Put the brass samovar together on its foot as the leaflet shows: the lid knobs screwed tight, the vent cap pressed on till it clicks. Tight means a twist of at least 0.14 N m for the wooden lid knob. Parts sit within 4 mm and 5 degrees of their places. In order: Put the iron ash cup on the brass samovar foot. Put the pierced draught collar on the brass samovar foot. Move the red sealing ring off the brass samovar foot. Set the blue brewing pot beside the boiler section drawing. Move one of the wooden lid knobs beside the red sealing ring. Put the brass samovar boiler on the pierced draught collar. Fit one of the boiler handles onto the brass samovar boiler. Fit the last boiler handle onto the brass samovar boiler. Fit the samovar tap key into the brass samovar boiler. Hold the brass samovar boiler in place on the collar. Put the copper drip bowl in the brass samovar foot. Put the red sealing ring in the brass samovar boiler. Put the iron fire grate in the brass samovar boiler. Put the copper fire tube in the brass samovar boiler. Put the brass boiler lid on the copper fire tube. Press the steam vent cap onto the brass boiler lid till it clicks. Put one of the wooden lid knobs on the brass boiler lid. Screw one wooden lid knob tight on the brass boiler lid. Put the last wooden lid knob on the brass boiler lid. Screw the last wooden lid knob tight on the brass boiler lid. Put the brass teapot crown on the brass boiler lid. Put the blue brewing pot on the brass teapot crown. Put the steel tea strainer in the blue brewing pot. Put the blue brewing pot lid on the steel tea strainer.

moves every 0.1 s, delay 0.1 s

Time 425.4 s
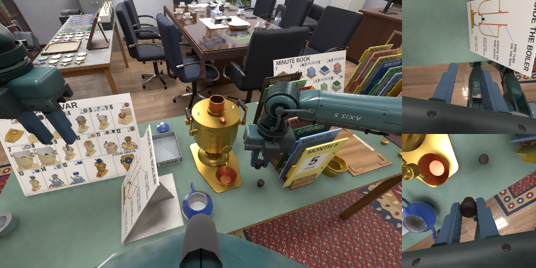C546 R542608327500600500600500492023e608547293 L435563304500600500600500501034e375526264 E500545

R516460530
R511462533
R501467538
R492473542
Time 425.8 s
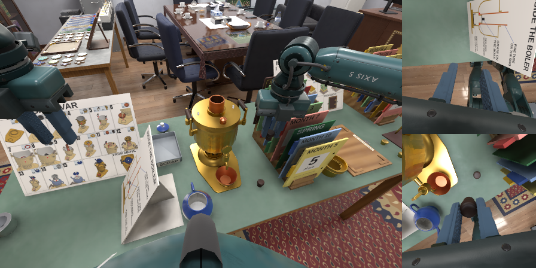C546 R548591341500600500600500492023e607538294 L435563304500600500600500501034e375526264 E500545

R482482544501500500500
R475490544
R470497543
R468500541501500500500
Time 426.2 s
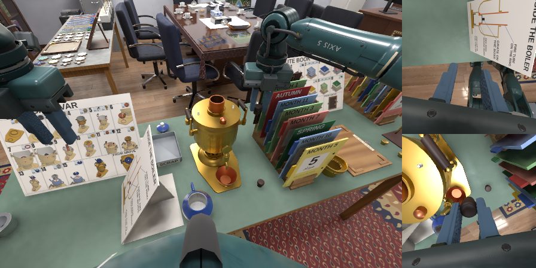C546 R539585359500600500600500492023e592535303 L435563304500600500600500501034e375526264 E500545

R470502538
R475503534
R486505525
R495507516
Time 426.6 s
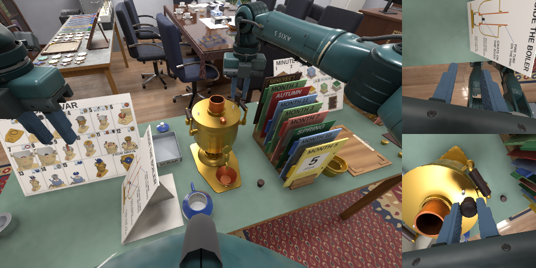C546 R528585374500600499600500492023e569535310 L435563304500600500600500501034e375526264 E500545

R500506508
hold
hold
hold
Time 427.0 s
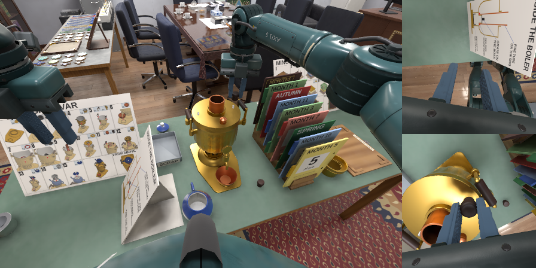C546 R527587377500600500600500492023e562535311 L435563304500600500600500501034e375526264 E500545

hold
hold
R500501497
R499502494
R498502493
